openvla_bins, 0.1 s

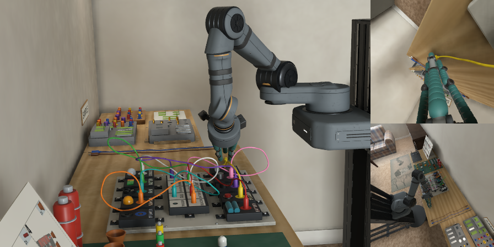R 133 105 1800, 9 52 85, -2 86 -52, 23. Camera 515, -3 -98 -21

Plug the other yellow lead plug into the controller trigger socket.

128 129 128 129 128 128 0
